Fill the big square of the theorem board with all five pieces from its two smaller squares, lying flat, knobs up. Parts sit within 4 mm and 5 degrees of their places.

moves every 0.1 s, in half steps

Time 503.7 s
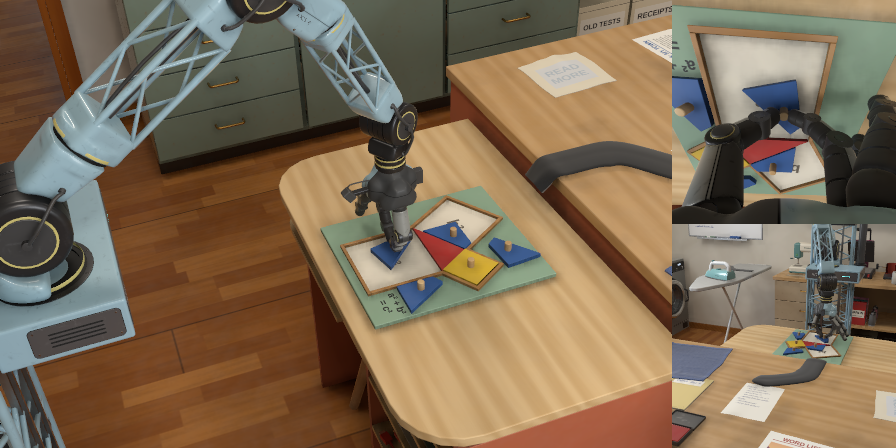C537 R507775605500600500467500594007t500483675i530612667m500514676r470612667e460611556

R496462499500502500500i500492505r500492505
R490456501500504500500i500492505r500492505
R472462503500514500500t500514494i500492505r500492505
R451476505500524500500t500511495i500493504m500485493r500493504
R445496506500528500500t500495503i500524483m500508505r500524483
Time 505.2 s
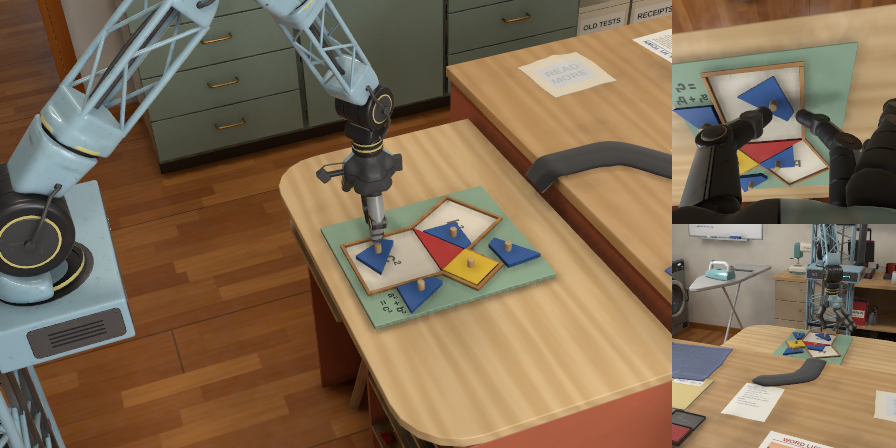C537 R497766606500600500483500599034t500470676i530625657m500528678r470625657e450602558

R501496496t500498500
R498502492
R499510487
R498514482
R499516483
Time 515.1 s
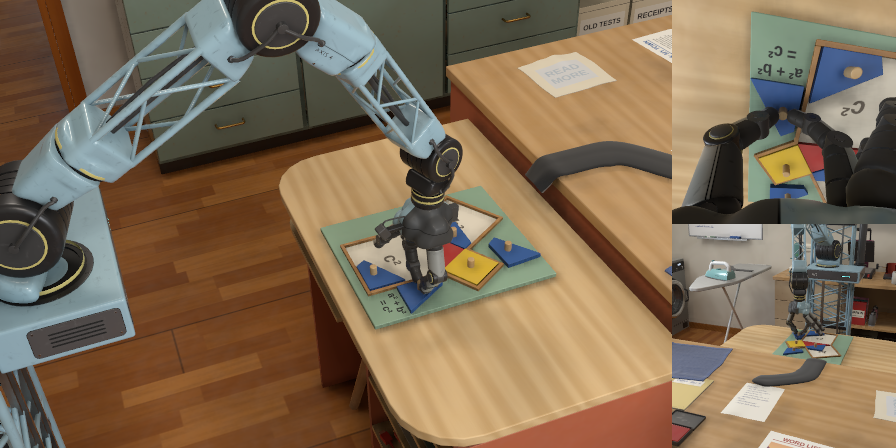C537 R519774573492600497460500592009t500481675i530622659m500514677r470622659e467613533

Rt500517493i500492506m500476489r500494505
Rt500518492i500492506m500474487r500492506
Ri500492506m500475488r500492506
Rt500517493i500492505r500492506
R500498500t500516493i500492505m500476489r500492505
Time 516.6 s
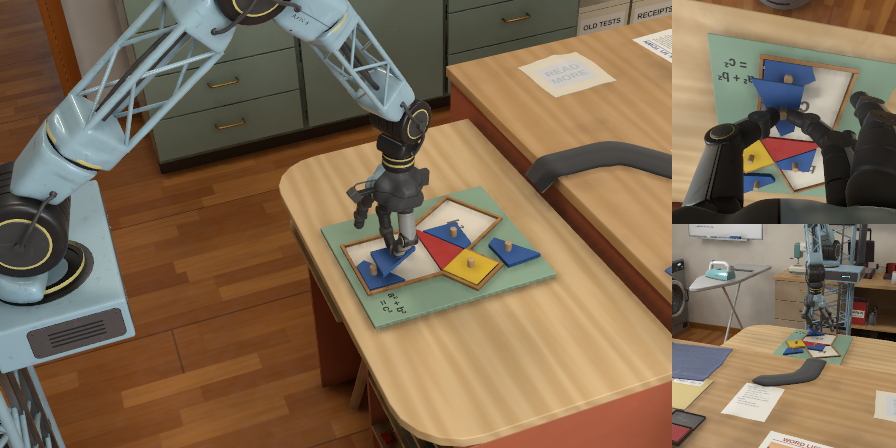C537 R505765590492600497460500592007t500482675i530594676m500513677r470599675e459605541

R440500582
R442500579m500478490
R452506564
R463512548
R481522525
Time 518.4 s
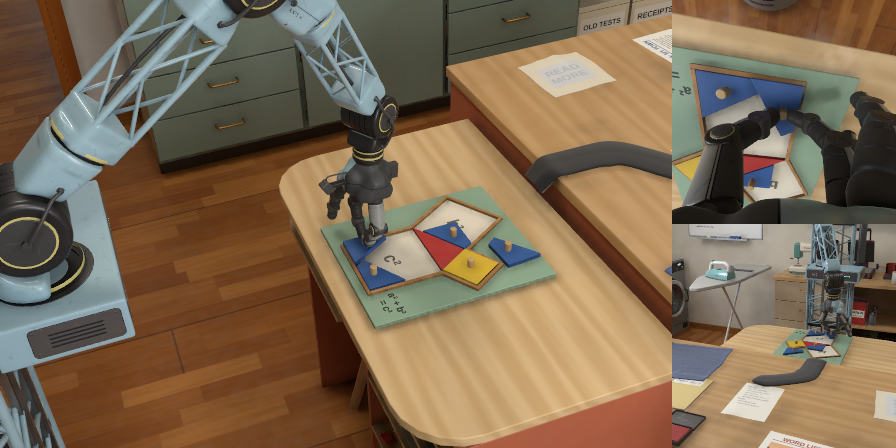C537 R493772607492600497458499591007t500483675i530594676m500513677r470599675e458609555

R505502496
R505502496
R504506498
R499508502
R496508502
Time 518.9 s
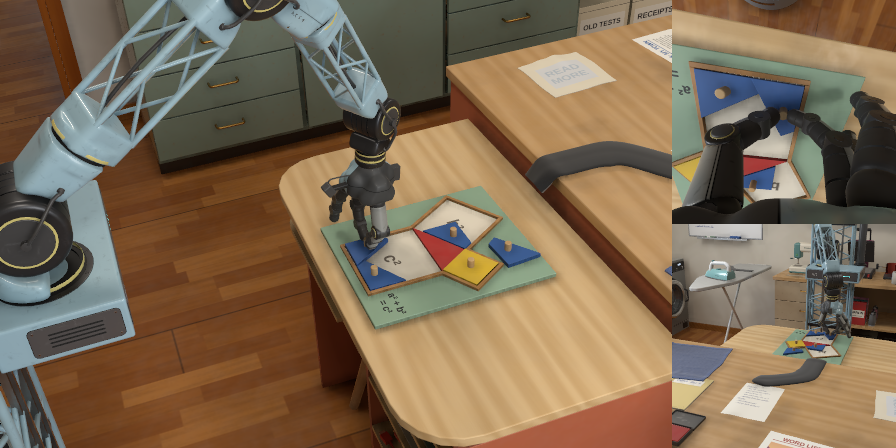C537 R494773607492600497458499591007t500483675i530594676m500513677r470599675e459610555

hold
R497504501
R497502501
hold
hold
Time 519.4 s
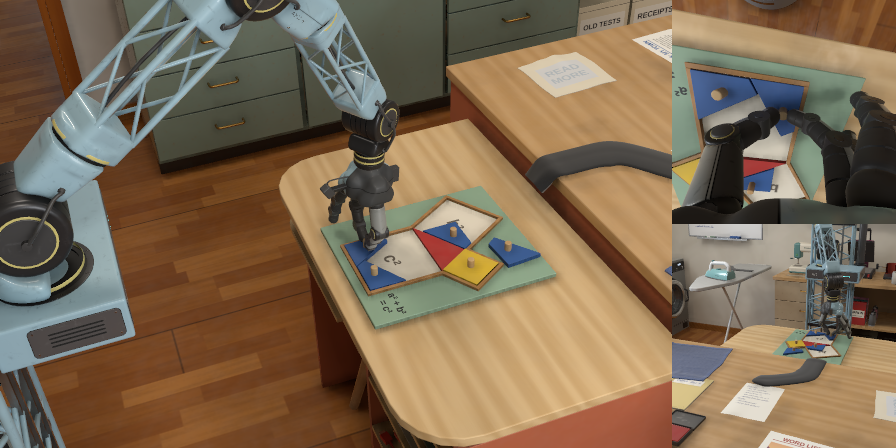C537 R494774607492600497458499591007t500482675i530594676m500513677r470599675e459610556

Rt500508497m500489496
R497500501499500502500t500501500m500499500
Rt500499500m500501500
R497498501
R498496499t500500499m500501499
R500492500t500499499
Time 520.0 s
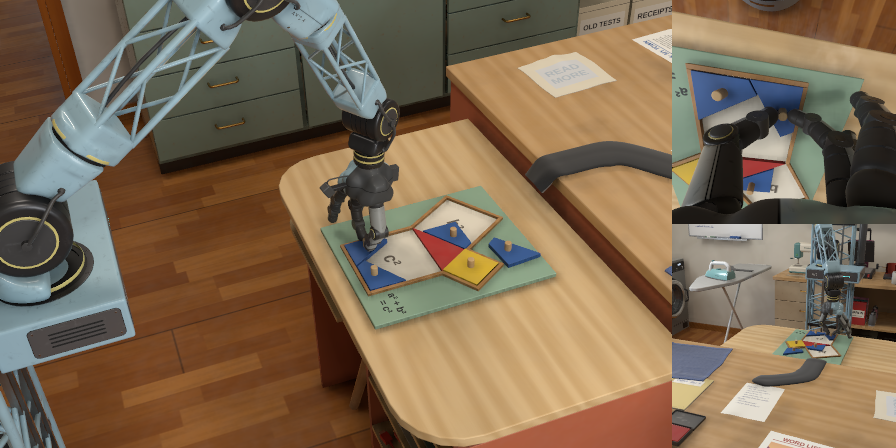C537 R493774607491600497458499591012t500480675i530594676m500515677r470599675e459610555

R500486500t500495500i500502499m500505500r500502499
R502480501t500490500i500515492m500511500r500513492
R506472499t500488501i500520489m500513501r500514491
R514470500500498500500t500492501i500517490r500514491
R537476503501496498500i500514490r500513490
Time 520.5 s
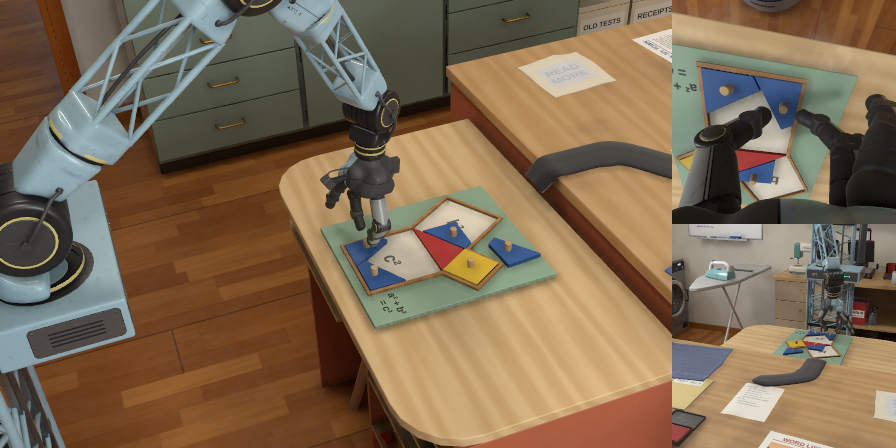C537 R494769607491600497458499591032t500471676i530610668m500526677r470611668e457607554

R558486507502494497500i500511491r500511491
R578496509502492497500i500509493r500505495
R590498510503490495500r500505496
R595500509502490494500r500505496
R597500510502490494500
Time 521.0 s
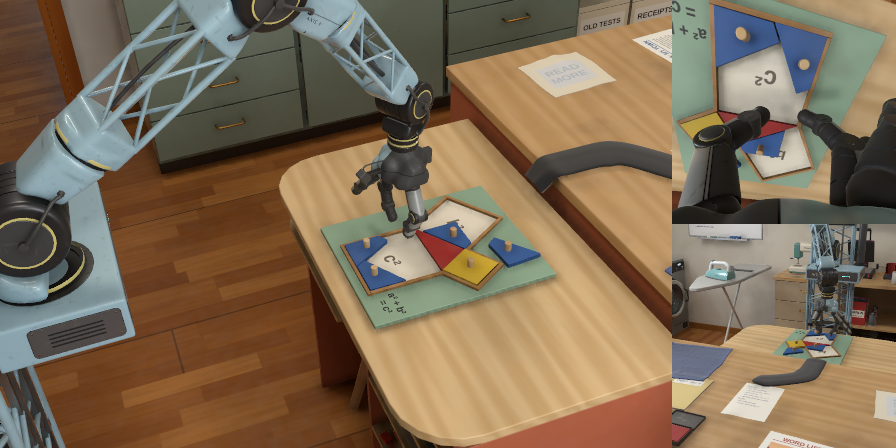C537 R511767609494600498452499588037t500469676i530624657m500529678r470620662e463614551

R595500509502490494500r500504496
R594500508503490492500
R584502508503490492500
R567506509502492494500
R543508507502494497500
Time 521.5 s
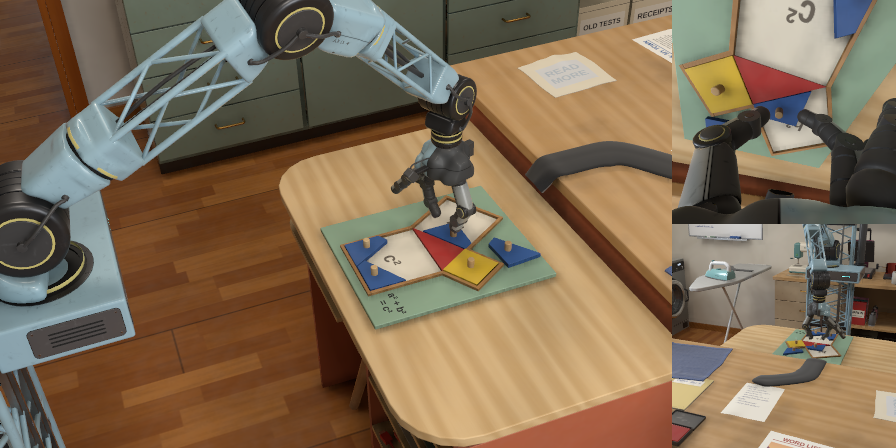C537 R536767612499600499444500583037t500469676i530624657m500529678r470625657e471624551

R522508503
hold
hold
hold
hold
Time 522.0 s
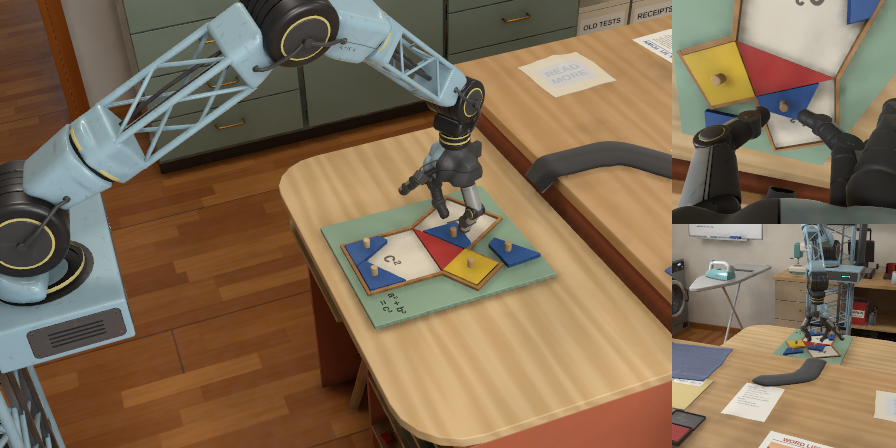C537 R538768612500600500443500582037t500469676i530624657m500529678r470625657e472627550

hold
R500510500t500504500m500497501
R499520502t500508500m500494501
R499528502t500511500m500490500
R499526502t500512500m500489500
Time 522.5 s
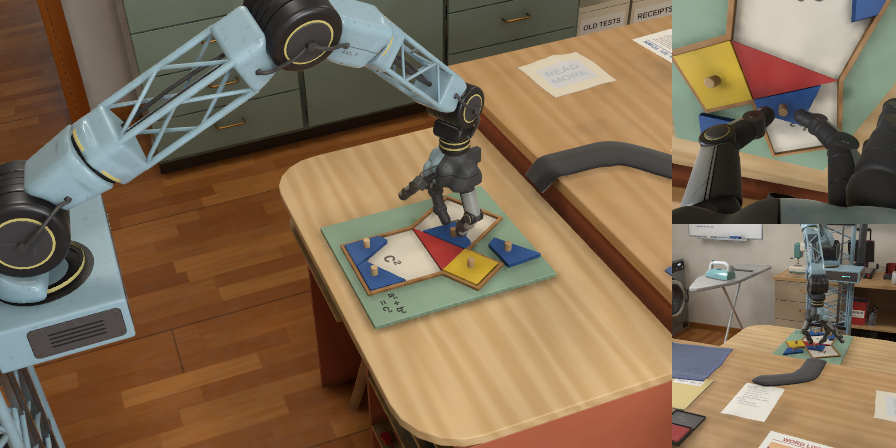C537 R538772612499600500443500582022t500477676i530624657m500522678r470625657e473629551

R500518500t500506500m500494500
R500512500t500506500m500494500
R500506500t500503499m500496498
Rt500508497i500496503m500488495r500496504
Rt500512495i500493506m500481492r500493506
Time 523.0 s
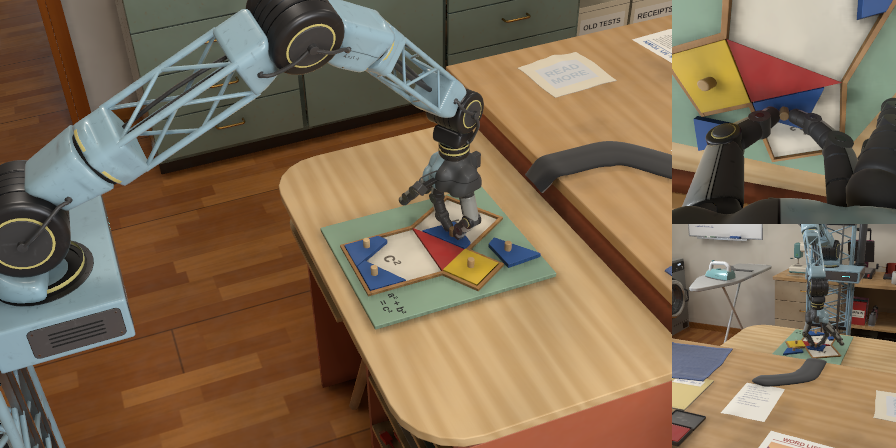C537 R538775612500600500443500582009t500483676i530622659m500515678r470623658e474630552

Rt500513494i500492506m500480491r500493506
Ri500492506r500492506
Rt500513495i500492506r500492506
Ri500492505m500480492r500492506
R500498500t500513495i500492505m500480491r500492505
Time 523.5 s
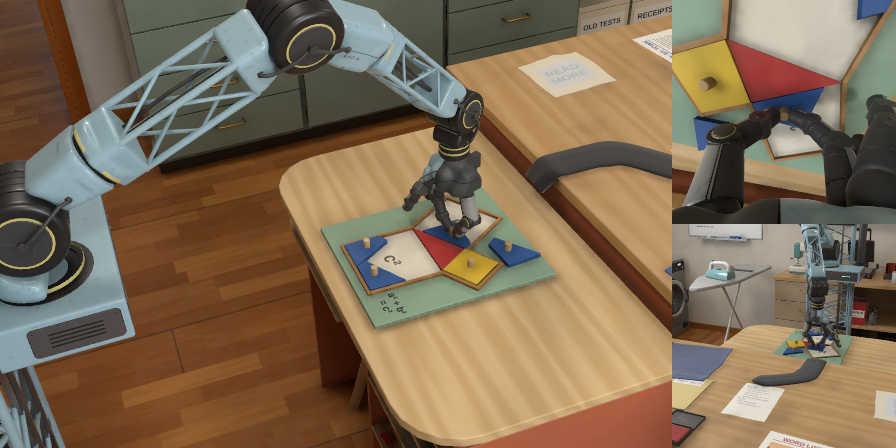C537 R538775612500600500443500582008t500484675i530611667m500515677r470612667e474630552

R500486500i500492505r500492505
R498472499i500492505r500492505
R497458498498500499500t500512495i500492505m500480492r500492505
R489454498i500493504
R471460500493500503500
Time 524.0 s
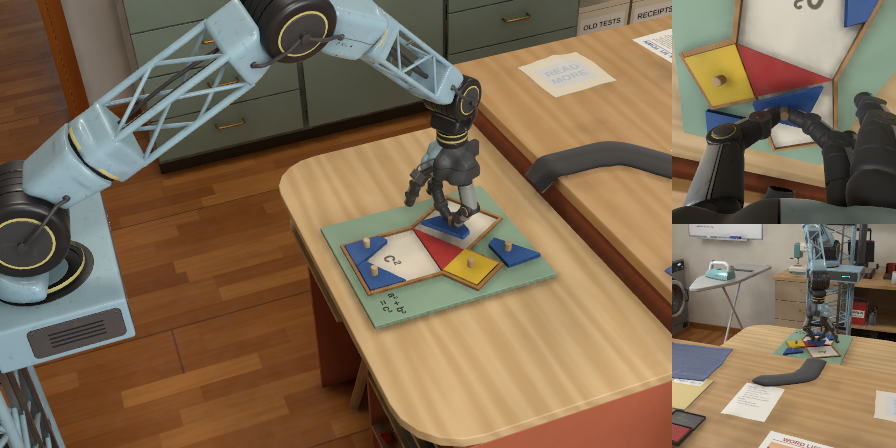C537 R538768612500600500443501582008t500484675i530599675m500515678r470600674e471625551

R446474498488500507500
R425488498484500509500m500482492
R414498495483500508500
R423506496484500509500t500511496
R439514498487500508500m500483493
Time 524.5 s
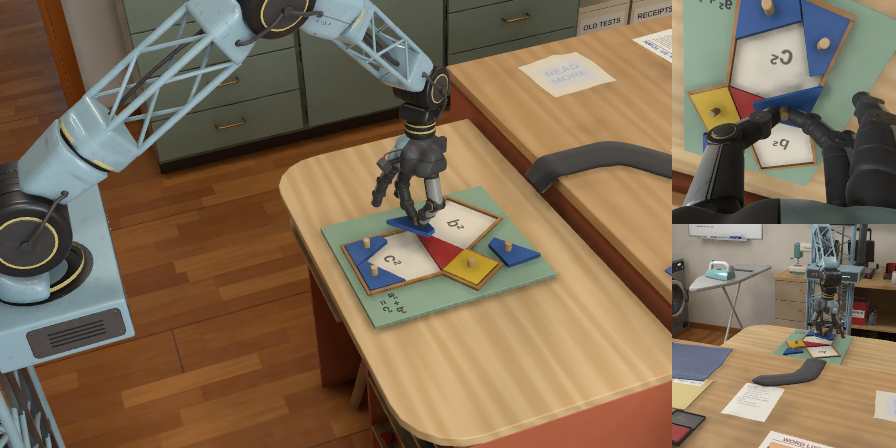C537 R519765611494599487443507582008t500484675i530597676m500515678r470599675e465618557

R465522498492500504500
R487526498
R498522499
R500516500499500502500
R500508500
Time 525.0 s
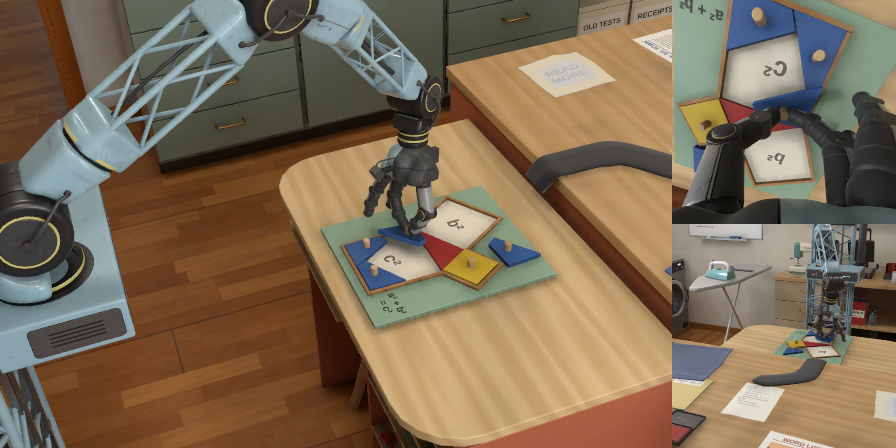C537 R516770611492598484443509581008t500484675i530597676m500515678r470599675e465621560

hold
Rt500510496m500484493
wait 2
R501504498502502501500
R503508499502504501500
R503510499502504501500
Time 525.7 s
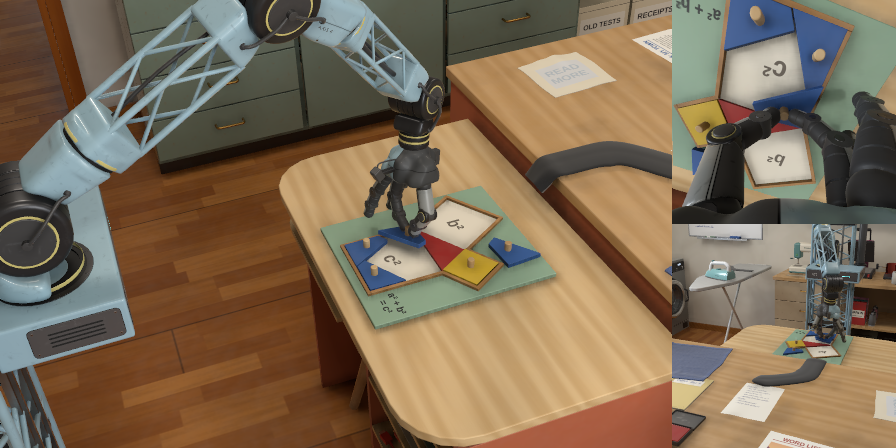C537 R516771610492599485444508582008t500484675i530597676m500515678r470599675e466622560

R502510501
R502506504501500498500
R503504507504500498500
R501504506508500496500
R498506499513500494500
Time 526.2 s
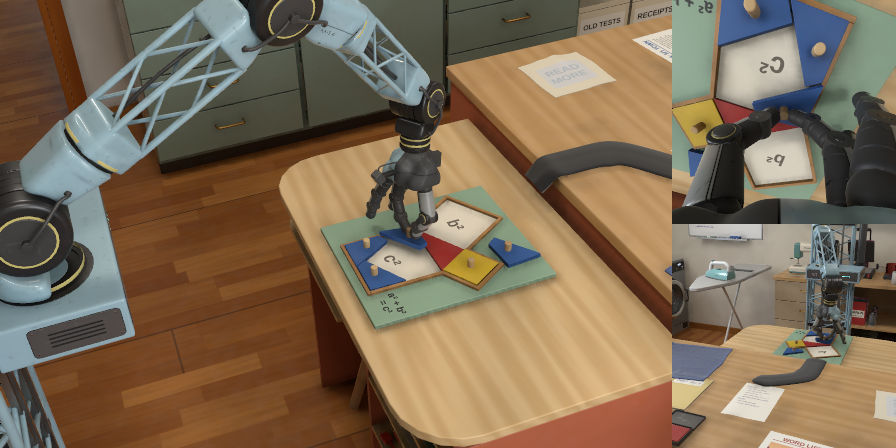C537 R516773611493599488444506583008t500483675i530597676m500515678r470599675e466622559

R498508496517500492500
R498508496517500492500
R498508496514500493500t500512495m500483493
R498506496512500493500
R498504499
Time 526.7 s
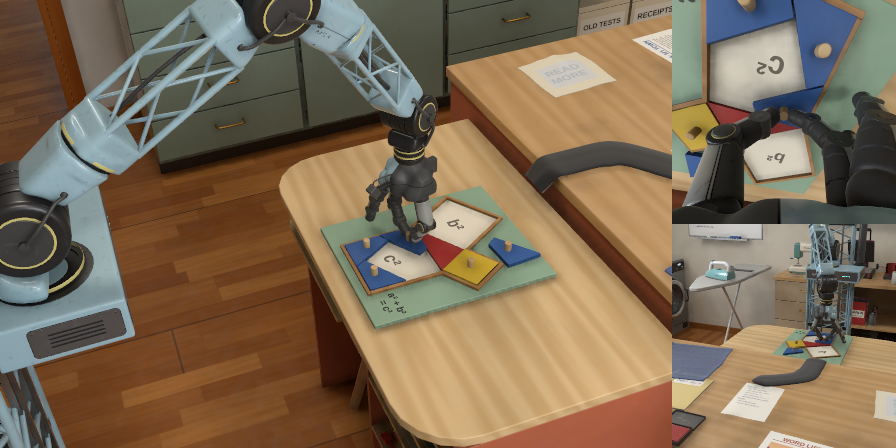C537 R516774610498600499445500583008t500483675i530597676m500514677r470599675e466618553

hold
hold
hold
R500500500
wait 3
Rt500510496m500486494
R501502503t500504499m500494498
R501500503t500499500m500500501
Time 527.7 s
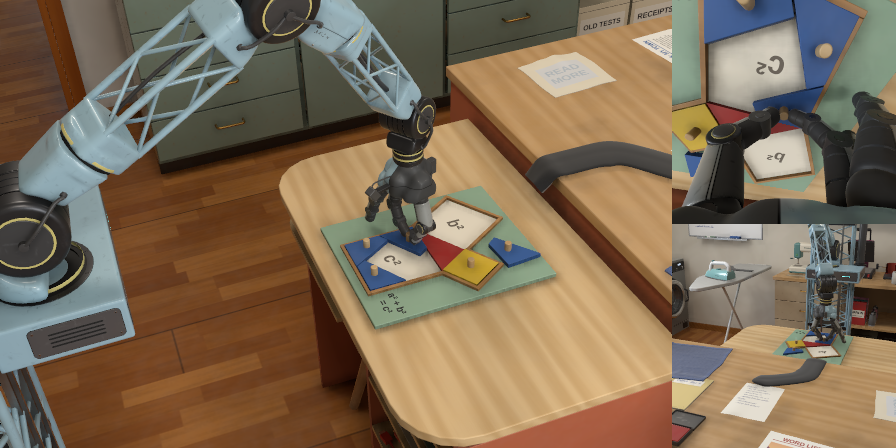C537 R516775610499600501445499583009t500483676i530597676m500515678r470599675e466618552

Rm500501500
R502496501
R500492500t500500499m500501499
R500484500t500498500m500502500
R500478500t500493500i500506497m500506500r500506497
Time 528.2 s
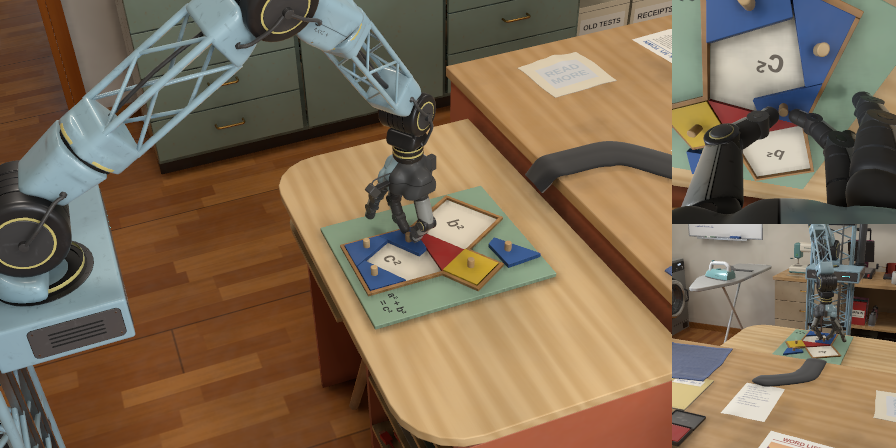C537 R516773610499600501445499583013t500480676i530597676m500517678r470599675e465617552

R507472497499504502500t500490500i500516491m500510500r500514491
R515470496499510502500t500489500i500516490m500511500r500518488
R538476490500526500500i500513491r500515489
R562484484500542500500r500511491
R586494476500556500500i500508494r500507494
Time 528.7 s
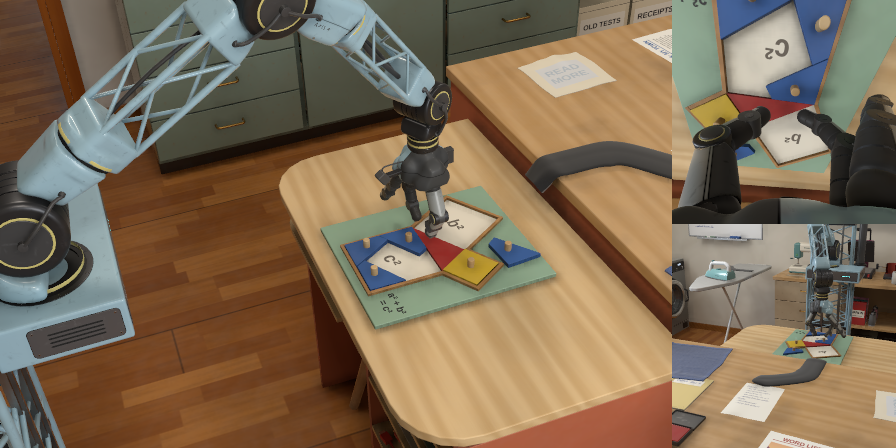C537 R525767608499600501464499593036t500469676i530612667m500529678r470620661e465616551

R599500475500566500500r500505495
R602500474500570500500i500505496
R603498475500570500500i500505496
R603500473498568499500i500506495
R602502474499566497500i500506495r500501500
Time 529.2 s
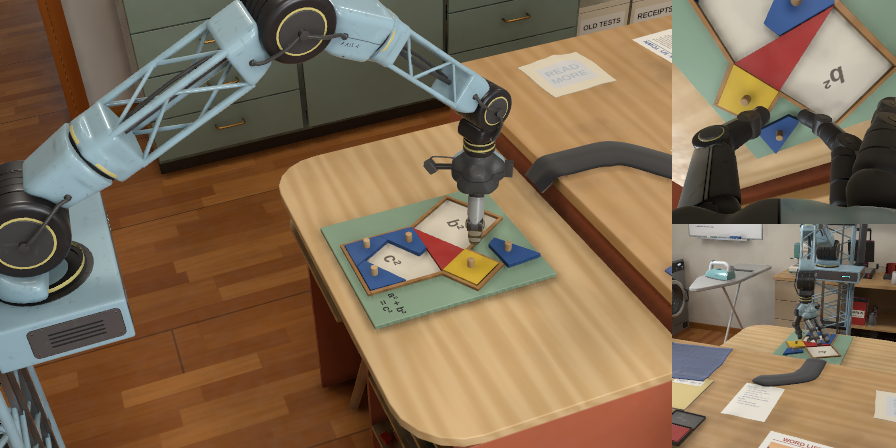C537 R551767601499600500523500597037t500468676i530622660m500529678r470624657e471627553

R589504478499560497500r500501500
R574506482499550497500i500502498
R547508488499532497500
R523508494499514497500
R507504497499504497500
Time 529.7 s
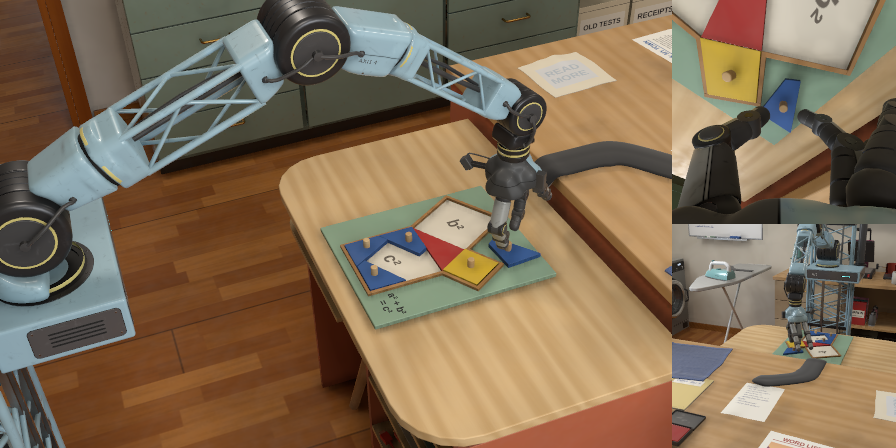C537 R564768598500600500552500585037t500468676i530625657m500529678r470625657e476637555

hold
R500502500500500500500
hold
hold
R500510500t500502500m500499500
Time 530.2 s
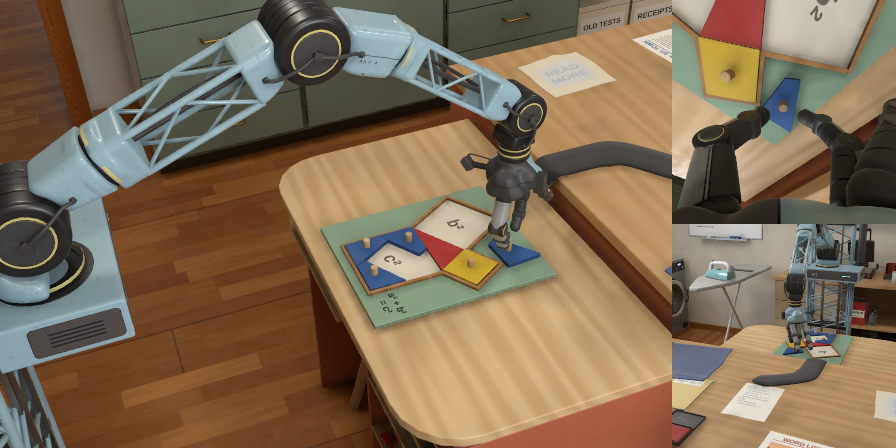C537 R565769598500600500552500585037t500468676i530625657m500529678r470625657e476638556

R498518499t500505500m500495500
R498526499t500508500m500492500
R500524500t500510500m500489500
R500518500t500512500m500489500
R500512500t500503499i500499500m500496499
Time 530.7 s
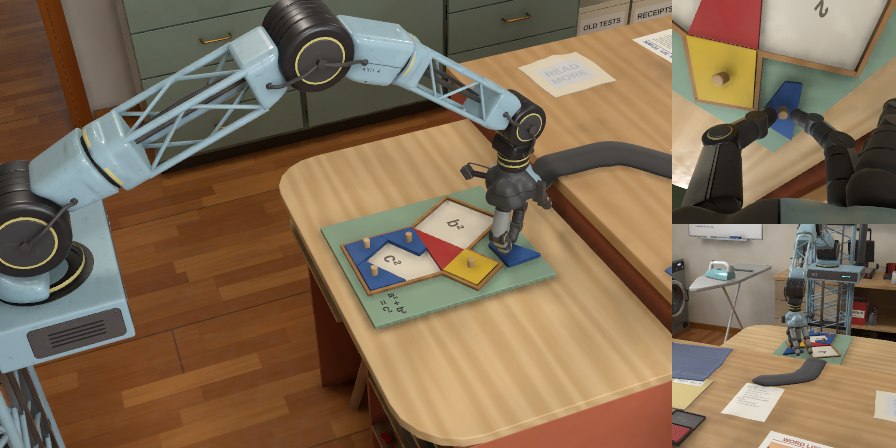C537 R565774598500600500552500585013t500480676i530625657m500517678r470625657e477641556

Rt500509497i500495504m500488495r500497503
R500502500t500502500i500501500m500498500r500499500
Rt500500501
Rt500506498i500498502m500489496r500498501
Rt500514494i500492506m500478490r500494505
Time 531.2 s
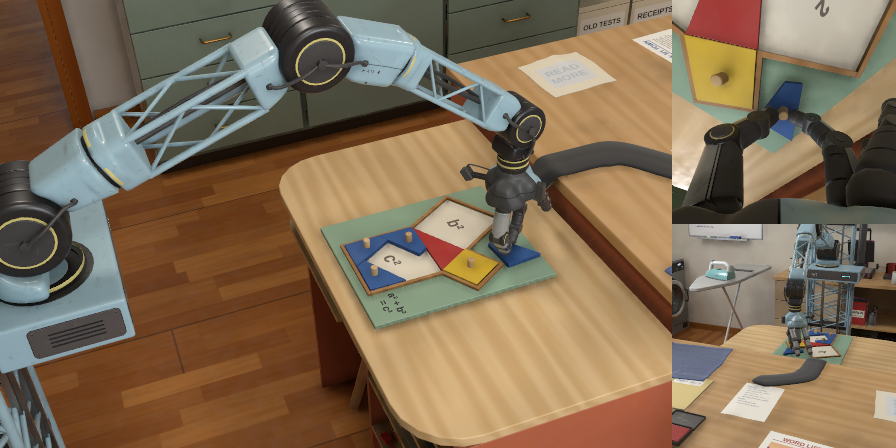C537 R565774598500600500552500585009t500482675i530622659m500514677r470622659e477641556

Rt500517492m500475487r500493506
Rt500517492i500492506m500476488r500492506
R500498500t500517493i500492505r500492506
R500488500i500492505m500475488r500492505
R498474499i500492505r500492505
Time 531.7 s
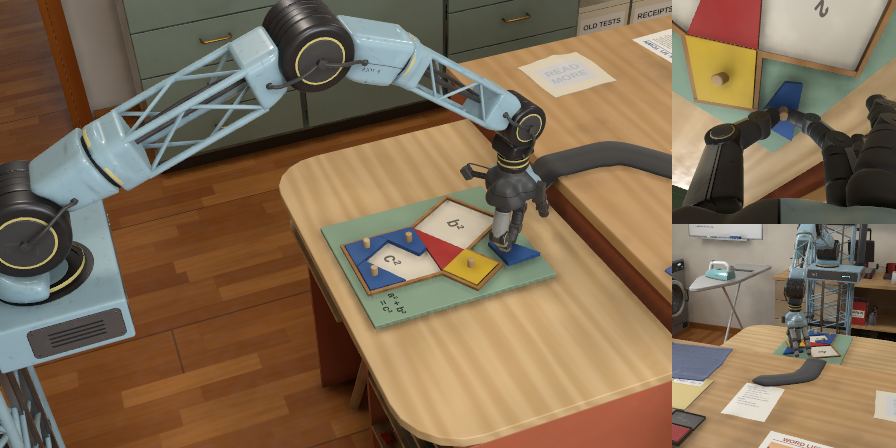C537 R565773598500600500552500585007t500483675i530609668m500514677r470610668e477641556

R497458498500498500500i500493504r500492505
R494452498500494500500i500493504r500492505
R481458497501480503500i500493504r500492505
R462472492501464506500i500494503r500491504
R447486486503448507500i500495503
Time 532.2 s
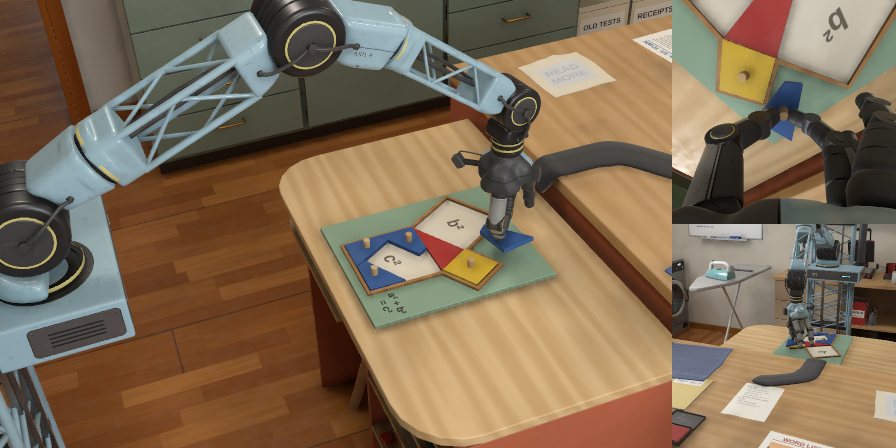C537 R559764597498600500536500593007t500483675i530599674m500514677r470597675e474632553

R435496483506438506500i500495503r500496502
R427500483507434507500
R427500483507432507500
R427500483507430507500
R429500484508430506500
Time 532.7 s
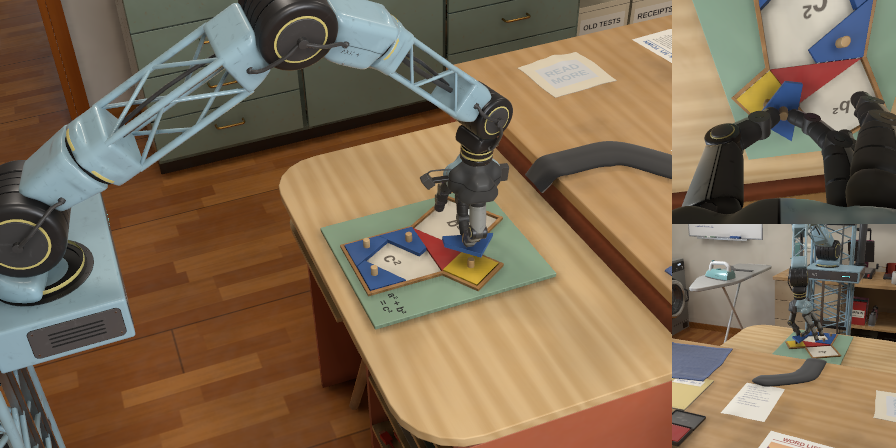C537 R541764593492600504478495597007t500483675i530595676m500514677r470595676e472623541

R429500481510432507500
R429498481511432505500
R430500482511434505500
R432500483511436505500
R444506487511448505500
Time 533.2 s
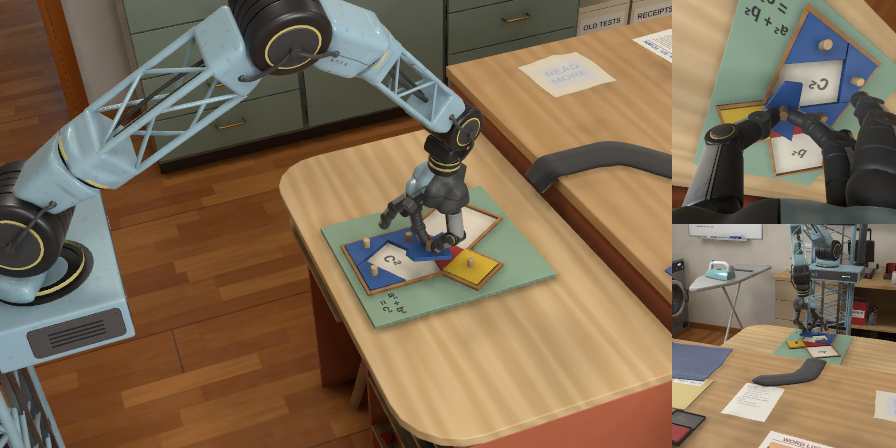C537 R523764589486599507429485568007t500483675i530595676m500514677r470595676e471617527

R459512489509462504500
R477520494505478503500
R491526499502490501500
R499522502
R500514500
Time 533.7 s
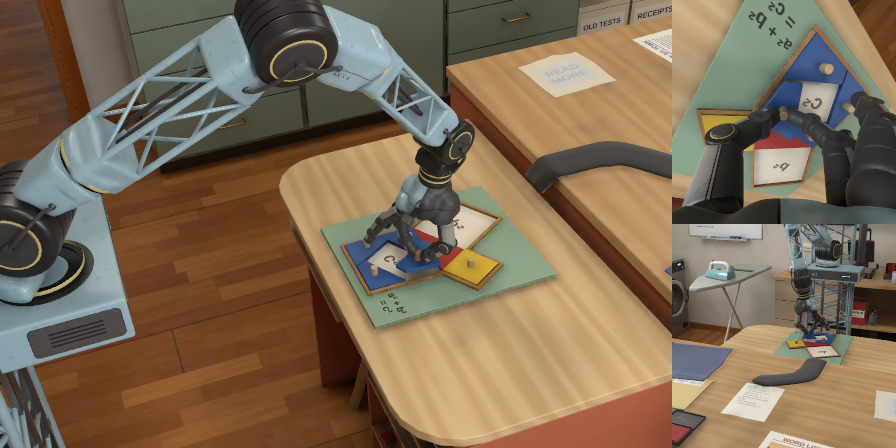C537 R519769588483598508420482557007t500483675i530595676m500514677r470595676e473620522

R500506500
hold
R500500500
hold
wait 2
R500504500502502501500
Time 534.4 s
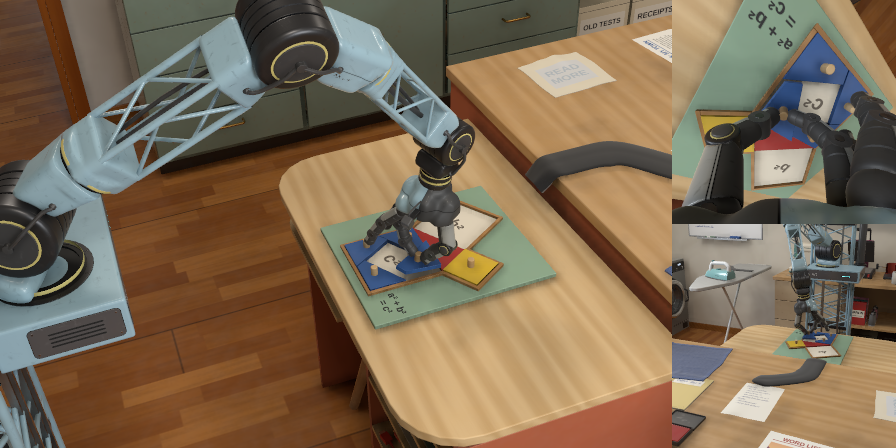C537 R519770588483598508420482557007t500483675i530595676m500514677r470595676e473620523

R499510502
R500512500503502499500
R502510501
R505506496
R508504496499500497500
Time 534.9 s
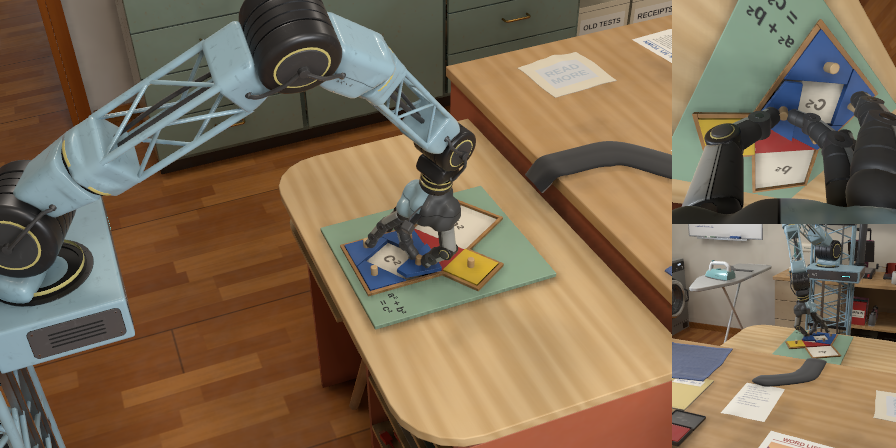C537 R520772588484598509421481558007t500483675i530595676m500514677r470595676e474622522

R504504498496500492500
R499506502492500487500
R496508502491500484500
R496508502492500483500t500514494i500499500m500475488
R494508501493500486500
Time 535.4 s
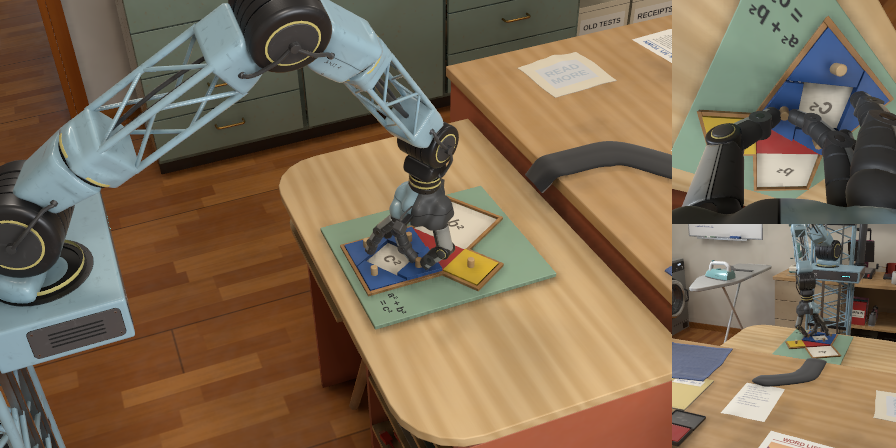C537 R519774588493600504419492559007t500484675i530595676m500515677r470595676e471618529

R496508502493500488500
hold
hold
R500500500501500498500
Rm500476489
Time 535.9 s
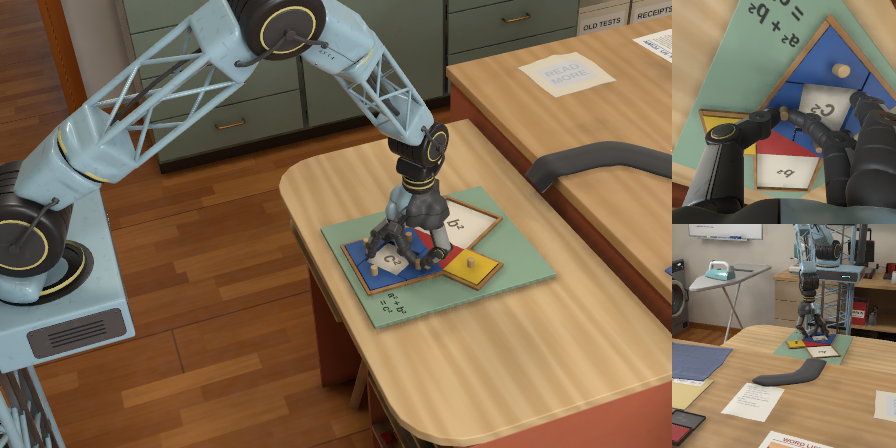C537 R519775588499600502419498559007t500484675i530594676m500514677r470595676e469615534

hold
Rm500476488
Rt500507498m500487495
R500500500497500501500t500499500m500499500
Rm500501500
R500500500
